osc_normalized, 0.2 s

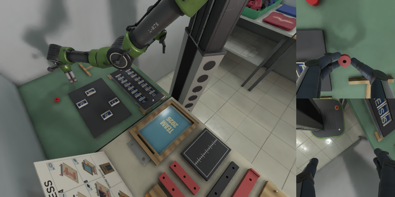R 81 -222 957, 22 0 -98, 98 0 22, 126, tips 0 -75 146, 12 74 147, -12 74 147. L 632 -85 898, 0 0 -100, 38 -93 0, 21, tips 0 19 144, 12 -19 146, -12 -19 146. Base. Camera 299 590 1534, -14 -57 -81, -98 18 4

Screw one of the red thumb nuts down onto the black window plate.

[-0.002, 0.001, 0.000, 0.000, 0.000, 0.000, -1.00, 0.000, 0.000, 0.000, 0.000, 0.000, 0.000, 0.000, 0.000, 0.000, -0.302, -0.064, 0.037, 0.000, 0.000, 0.000, 0.90, 0.000, 0.000, 0.000, 0.000, 0.000, 0.000, 0.000, 0.000, 0.000, 0.000, 0.000, 0.000]
